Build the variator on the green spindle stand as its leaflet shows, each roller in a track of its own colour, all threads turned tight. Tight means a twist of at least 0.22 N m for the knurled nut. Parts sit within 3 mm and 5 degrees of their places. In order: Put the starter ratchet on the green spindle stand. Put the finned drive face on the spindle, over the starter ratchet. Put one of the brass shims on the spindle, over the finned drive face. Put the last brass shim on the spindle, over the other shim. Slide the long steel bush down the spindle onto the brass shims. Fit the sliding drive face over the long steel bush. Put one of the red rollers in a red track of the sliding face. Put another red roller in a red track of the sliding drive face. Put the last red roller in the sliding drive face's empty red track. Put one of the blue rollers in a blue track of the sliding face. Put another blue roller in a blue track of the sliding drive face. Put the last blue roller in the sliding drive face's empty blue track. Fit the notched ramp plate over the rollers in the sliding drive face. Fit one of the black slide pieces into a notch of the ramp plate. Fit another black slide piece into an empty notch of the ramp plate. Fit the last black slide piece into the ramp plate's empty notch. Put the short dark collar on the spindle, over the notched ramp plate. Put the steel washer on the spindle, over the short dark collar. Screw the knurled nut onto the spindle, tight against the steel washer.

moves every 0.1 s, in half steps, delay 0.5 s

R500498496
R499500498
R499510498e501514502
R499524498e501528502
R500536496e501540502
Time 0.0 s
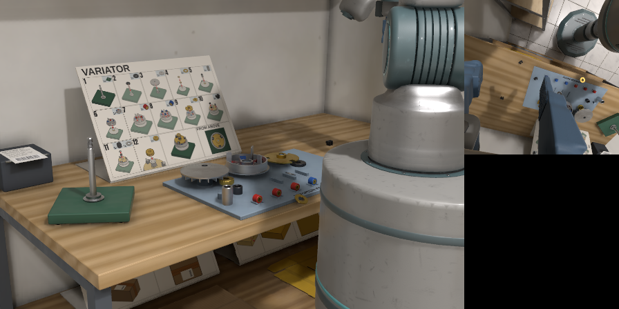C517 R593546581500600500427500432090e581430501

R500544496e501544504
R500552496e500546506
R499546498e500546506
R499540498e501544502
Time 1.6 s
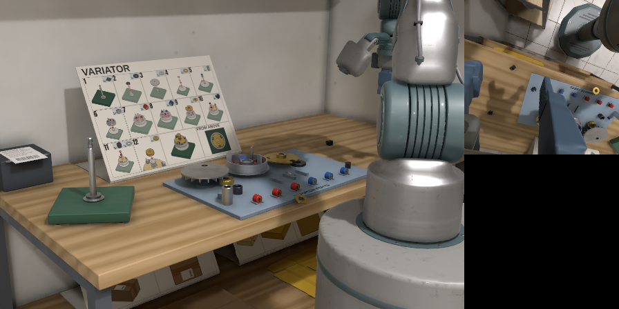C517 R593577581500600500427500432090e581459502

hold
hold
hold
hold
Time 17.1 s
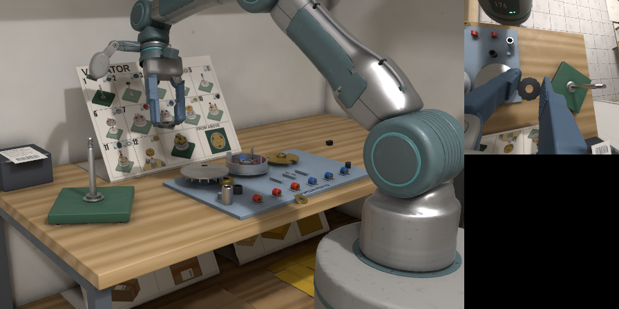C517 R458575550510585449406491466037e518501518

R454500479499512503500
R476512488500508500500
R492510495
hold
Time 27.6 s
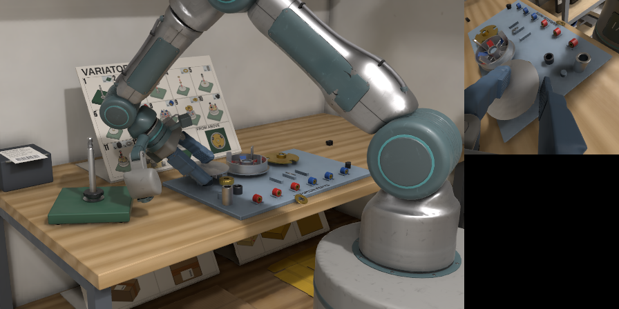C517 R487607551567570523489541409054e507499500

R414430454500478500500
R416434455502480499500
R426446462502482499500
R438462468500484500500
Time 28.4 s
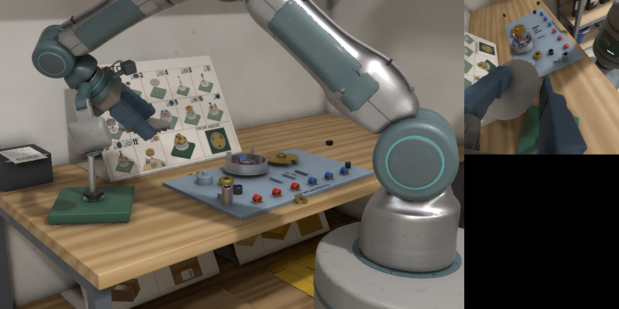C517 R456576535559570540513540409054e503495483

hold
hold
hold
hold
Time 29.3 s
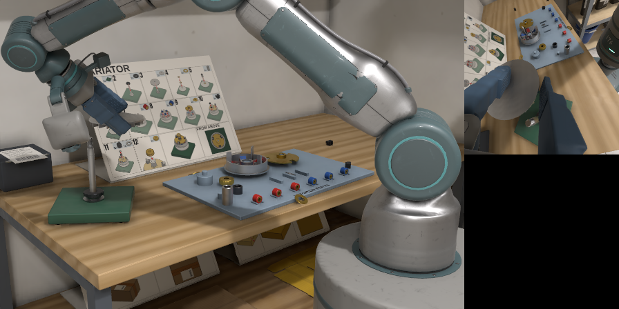C517 R446573530555570545521540411054e499498480

R462502452
R462500452504500500500
R469502458
R476504466
R485510478
R494514490503500501500
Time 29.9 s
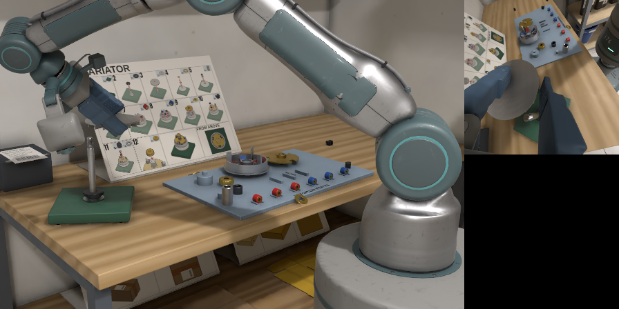C517 R444574526556570545521541411054e497500478

R499510498
hold
hold
hold
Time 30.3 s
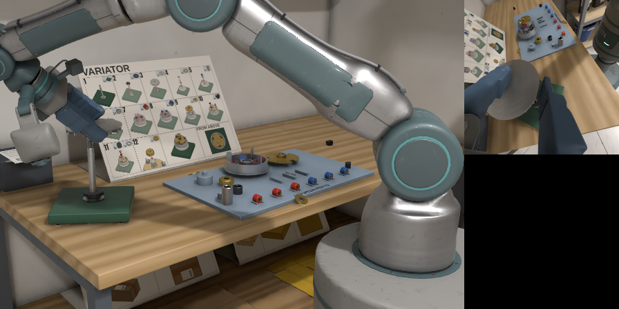C517 R436575517556569546521543412054e492506474

R504498499
R504502499
R504506499
R503506501
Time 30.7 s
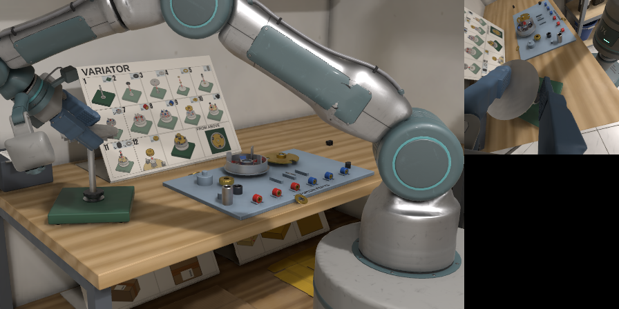C517 R435577516556569547520544412054e491508473

R503506501
R503506501
R504506499
R504506499
R502506499
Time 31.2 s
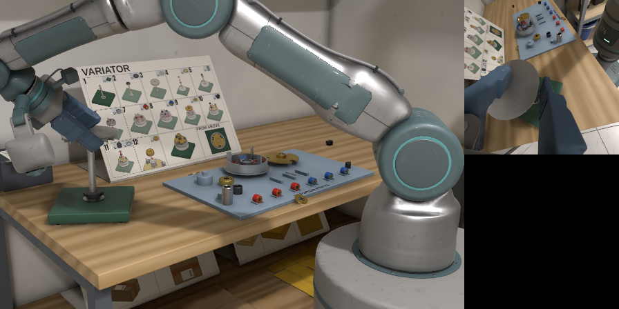C517 R435578516556569547520543412054e490508473

R502506499
hold
R504498500
hold
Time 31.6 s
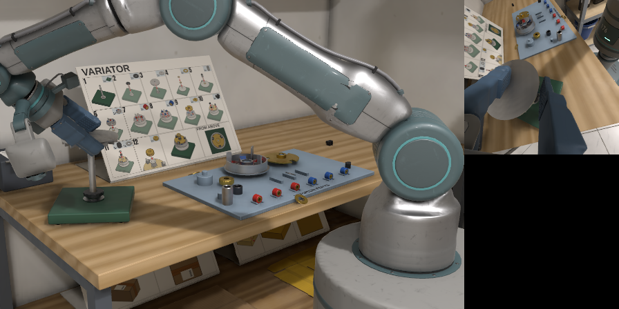C517 R435581516556569547520543412054e490508473

hold
hold
R502498499500500500510
R502498499500500500504
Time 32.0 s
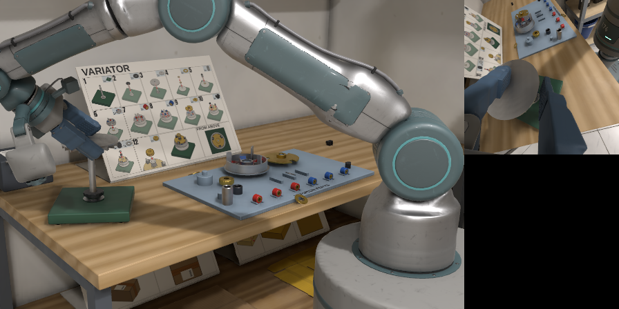C517 R435582516556569547520543412054e490509473

R502498499500500500536
R503496501
hold
hold
hold
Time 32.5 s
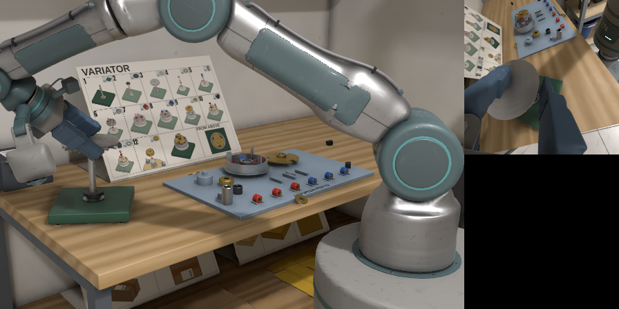C517 R435583516556569547521543412056e490509473

hold
R501504502
R496516500
R491528499
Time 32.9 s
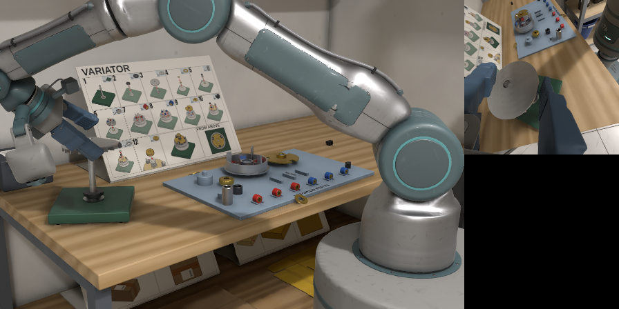C517 R435583516556569547521543412087e489509473

R489532498
R489534500
R491534499
R494536500
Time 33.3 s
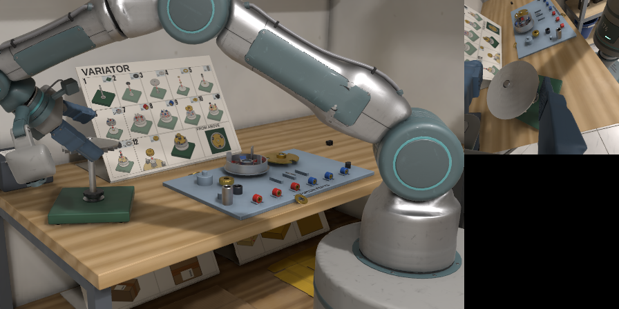C517 R435584516556569547521543412090e489510473

R497538499
R500540500
R503540501
R503536501
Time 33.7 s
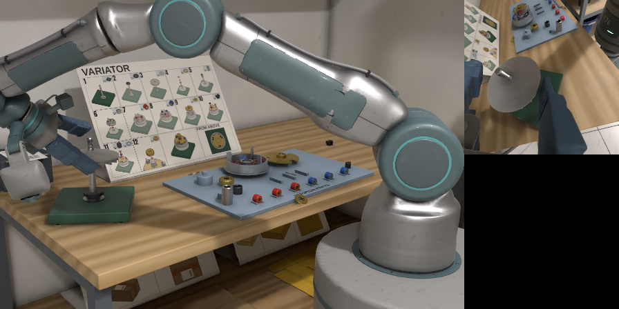C517 R432591515556568547520543412090e486515473

R503530501
R503524501
R503520501
R503512501
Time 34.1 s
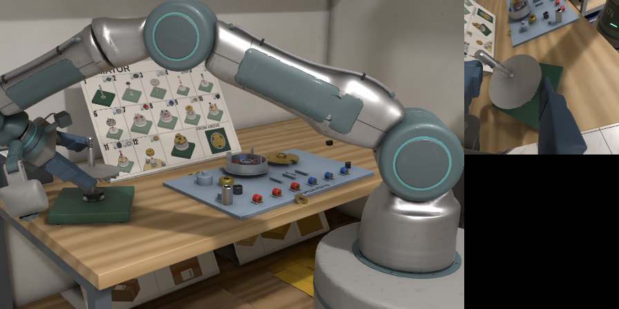C517 R431599515556568547520543412090e484520473

hold
hold
hold
R502490489
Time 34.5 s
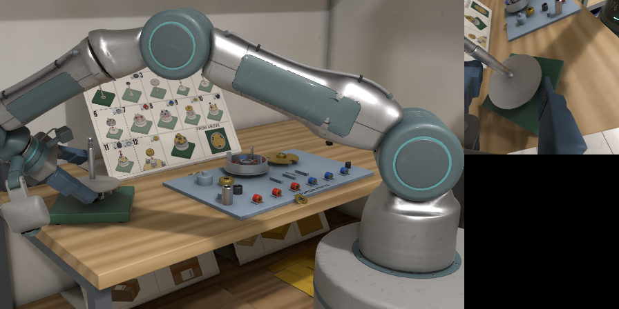C517 R431606515556568547521543412090e482523474

R500480478
R488458468
R475442469
R474442471
R480452476
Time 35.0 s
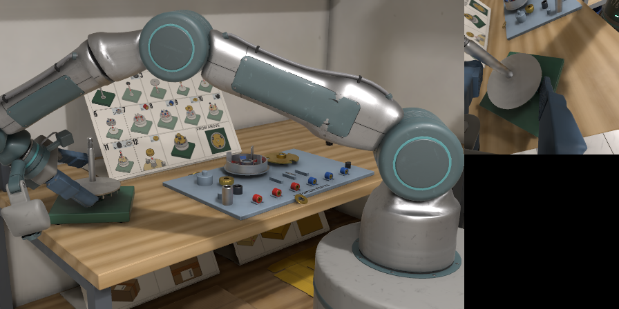C517 R431607515556569547521543412090e482524474

R491470486
R499488496
hold
hold
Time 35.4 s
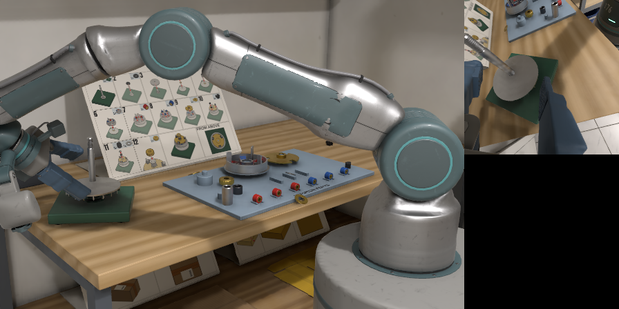C517 R428600510555569547521543412090e482523471

R504474500
R504450500
R510426509500502504500
R517420523497508508492
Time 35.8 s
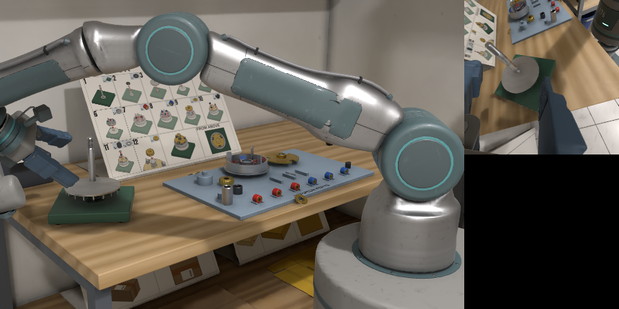C517 R425594506555569547520543412090e481525469

R536436550493516515500
R549468573490522523486
R560498589487526528500
R561518592485528529493
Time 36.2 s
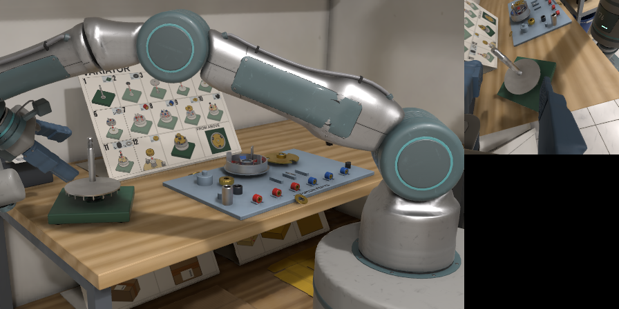C517 R425589506556569547521543412090e482523469

R561532592486528531500
R558538591486528531493
R558540591486530531500
R557542592487530533494
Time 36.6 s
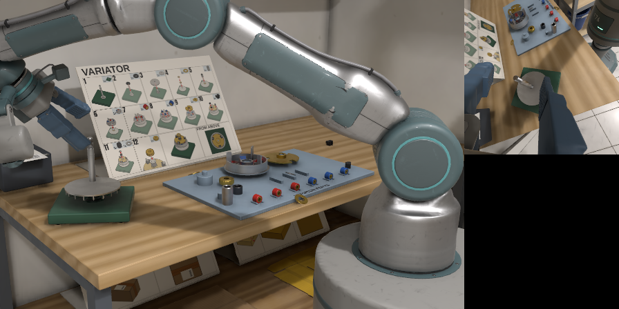C517 R431577516552576538507541409075e490510476

R557542592487528533500
R558540591489528532493
R557540592488528530500
R557540592488528530494
